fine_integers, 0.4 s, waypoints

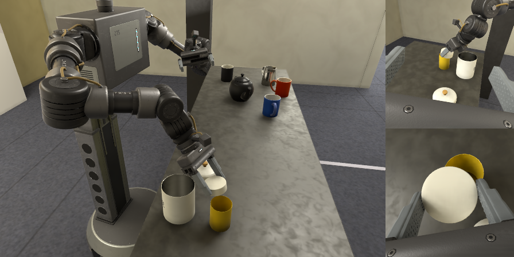R 635 -402 123, 62 -15 -77, -24 -97 -1, 66. L 442 -5 334, 44 -90 -7, -89 -42 -17, 110. Camera 777 -965 651, -30 81 -51, 94 35 0
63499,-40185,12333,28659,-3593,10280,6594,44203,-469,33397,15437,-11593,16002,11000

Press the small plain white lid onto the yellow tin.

63268,-42318,12567,28477,-4011,10404,5000,44217,-472,33413,15438,-11592,16007,11000
